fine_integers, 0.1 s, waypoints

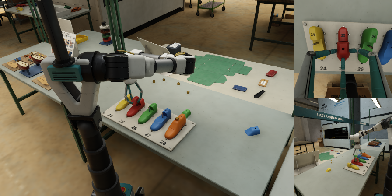R 387 -136 97, -1 0 -100, -85 -53 1, 37, tips 0 -28 199, 25 15 200, -15 9 197. Base. Camera -789 -514 954, 80 19 -57, 17 -98 -10
38664,-13608,9719,27380,-15198,-154,3652,0,-2778,19913,2458,1514,19998,-1491,883,19739,0,0,0

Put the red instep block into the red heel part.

38684,-13576,8519,27295,-15290,-60,2134,0,-2086,19817,1680,475,19753,-1472,868,19737,-18,36,-1
